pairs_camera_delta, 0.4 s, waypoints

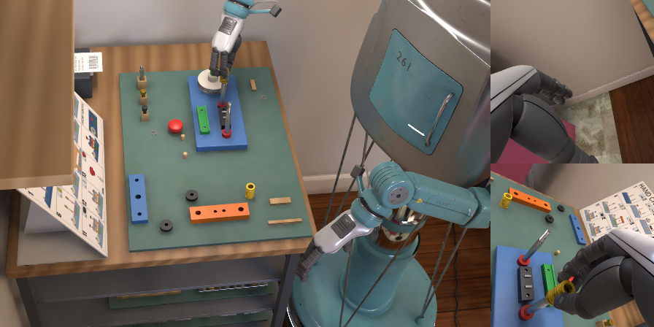R -50 -232 1730, -8 69 72, -50 60 -63, 12, tips 15 33 125, 25 59 126, 6 60 125. L 161 195 1413, -8 65 76, 83 -37 41, 96, tips 15 12 123, 21 -106 124, 4 -106 125. Base. Camera 2105, 8 -65 -76

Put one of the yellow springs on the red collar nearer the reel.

R: position x=-3 y=+19 z=+22 rotation rx=+0.1 ry=-0.1 rz=+0.1 grip=-12 thumb thumb_x=+0 thumb_y=+10 thumb_z=-3 index index_x=-2 index_y=-8 index_z=-3 middle middle_x=+0 middle_y=-3 middle_z=-1 | L: position x=+0 y=+0 z=+0 | base forward=+0 left=+0 turn_left=+0.0
